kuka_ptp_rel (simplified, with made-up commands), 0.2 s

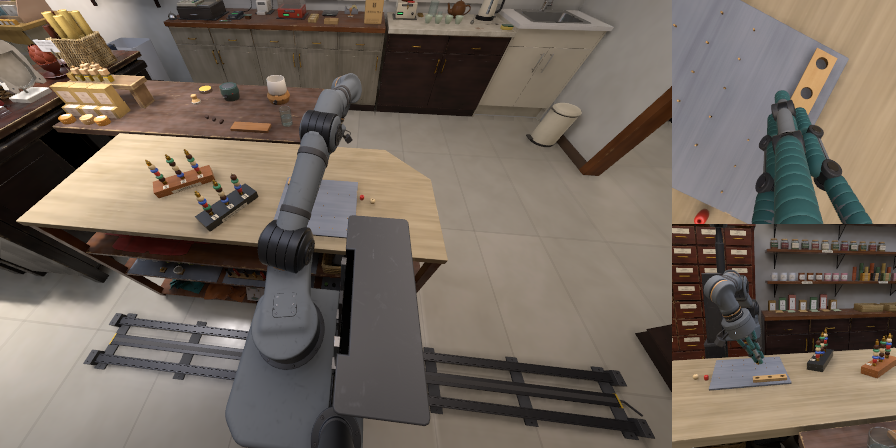R joints 81 21 55 43 -26 129 142, 107 -555 92, 40 28 -87, 88 -37 29, 17. Torso joints 677. Camera -53 96 661, 6 -59 -81, -100 -10 0

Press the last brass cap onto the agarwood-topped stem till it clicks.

PTP_REL {A1 -5.26, A2 6.21, A3 -1.50, A4 5.94, A5 7.49, A6 -0.17, A7 2.47}
GRIP(9.2)
